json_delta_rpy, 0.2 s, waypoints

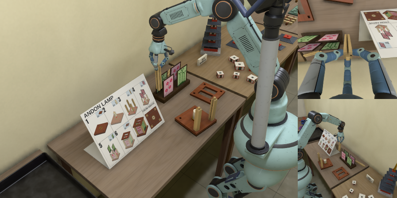R 534 88 264, 0 4 -100, 54 84 4, 20, tips 0 -19 146, 18 11 147, -13 8 145. Base. Camera -303 1080 1104, 52 -57 -63, -75 -66 -2

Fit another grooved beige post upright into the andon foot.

{"arm": {"position": {"x": -57.1, "y": -6.5, "z": 6.2}, "rotation": {"roll": 0.2, "pitch": -1.0, "yaw": 16.9}, "grip": 0.03, "thumb": {"thumb_x": 0.0, "thumb_y": 5.9, "thumb_z": -2.2}, "index": {"index_x": -5.9, "index_y": -6.7, "index_z": -3.5}, "middle": {"middle_x": 0.4, "middle_y": -0.9, "middle_z": -0.5}}, "base": {"forward": 0.1, "left": 0.1, "turn_left": 0.0}}
